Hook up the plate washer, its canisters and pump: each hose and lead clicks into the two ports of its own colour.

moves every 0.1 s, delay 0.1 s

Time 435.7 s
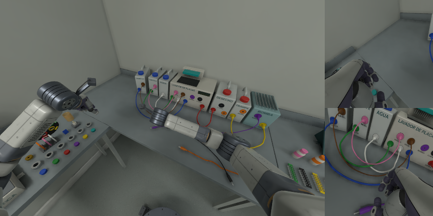C543 R494634363474596513545500589007t517531606i518562608m506543574r490540566l478539560e571603303 L416596349521596520567500426013t517473606i517433607m507457574r490460566l479461559e374590266 E500543

R497503497500484500500
R496503497499481501500
R495504496499480501500
R496503497500480500500
R495503496500479500500
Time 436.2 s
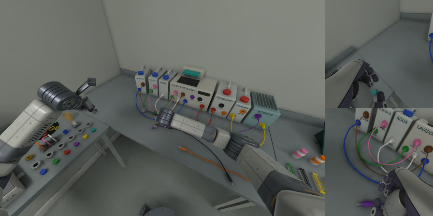C543 R491635361471596505517500599008t517530606i518563608m506543574r490540566l478539560e578601303 L416596349521596520567500426013t517473606i517433607m507457574r490460566l479461559e374590266 E500543

R495503496500479501500e514492501
R496505496500480501500
R497509498500484500500
R497514498500488500500
R498519499500492500500
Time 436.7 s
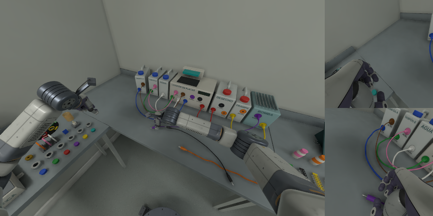C543 R489638359471596495484500599008t517530606i518563608m506543574r490540566l478539560e584598303 L416596349521596520567500426013t517473606i517433607m507457574r490460566l479461559e374590266 E500543

R499520499
R500515500
R499509499
R500504500
R500502500
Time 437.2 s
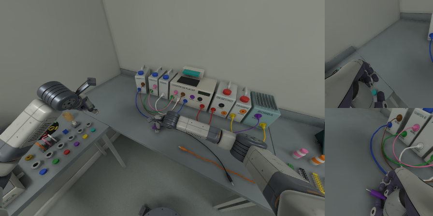C543 R489646358471596494479500598008t517530606i518563608m506543574r490540566l478539560e584601301 L416596349521596520567500426013t517473606i517433607m507457574r490460566l479461559e374590266 E500543

hold
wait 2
Rt500505500i500495500
hold
Ri500495500
Rt500501500
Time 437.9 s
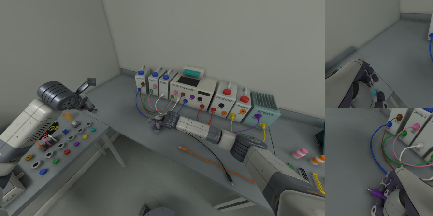C543 R489646359471596494479500598003t517534607i518559608m506543574r490540566l478539560e584601301 L416596349521596520567500426013t517473606i517433607m507457574r490460566l479461559e374590266 E500543

Rt501509494i502489493m500500499r500500498l501500499
Rt503521485i505479484m500500497r500500497l501500497
Rt505529477i507473476
Rt505527480i507475479m500500497r500500497
Rt504528480i506473479m500500497r500500497l500500498
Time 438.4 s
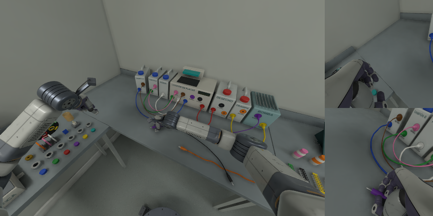C543 R489646359471596494479500598000t518537605i519557607m506543571r490540563l479539557e584601301 L416596349521596520567500426013t517473606i517433607m507457574r490460566l479461559e374590266 E500543

Ri507473478m500500497l501500498
R500501500m500500497r500500497l501501498
R500502500i507472477m500500497r500500497l500501498
hold
Rm500500497r500501497l500500498
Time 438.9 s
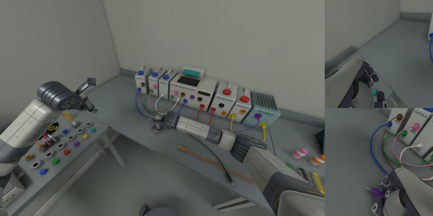C543 R489646359471596494479500598000t518538605i518558607m506543566r490540559l479540554e584601301 L416596349521596520567500426013t517473606i517433607m507457574r490460566l479461559e374590266 E500543

R500498500
R500492500499502500500m500501498l500501498
R501486501497505500500
R502481501496508500500m500501499r499501499
R503478502494512499500
R504478503493515499500e491490510
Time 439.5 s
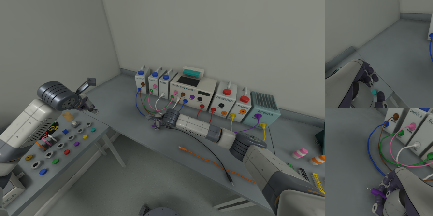C543 R489641359471595493485503599000t518538605i518558607m506544564r490541557l478541552e583600302 L416596349521596520567500426013t517473606i517433607m507457574r490460566l479461559e374590266 E500543

R505478504491518499500i507472476m500501499r500502499e490489510
R507480504491519500500e490491509
R510482506491519500500
R513485507491518501500
R514487508491518501500
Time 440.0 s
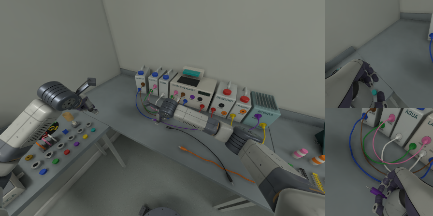C543 R493631360468594488515517597000t518538605i519558607m506545563r490543556l478541551e579596306 L416596349521596520567500426013t517473606i517433607m507457574r490460566l479461559e374590266 E500543

R516489509491519502500
R518491510492519502500
R519494510492519503500
R520495510492519504500
R520497510492518505500
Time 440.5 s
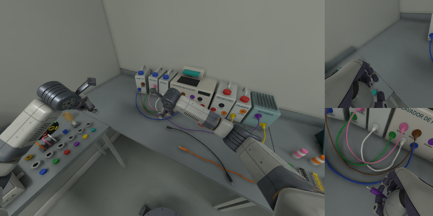C543 R501626365460591486544532584000t518538605i519558607m506545563r490543556l478541551e578594307 L416596349521596520567500426013t517473606i517433607m507457574r490460566l479461559e374590266 E500543

R520497510492519505500
R520498510493519505500e505497500
R520497509494518505500
R521497510494518506500
R520498509494519507500
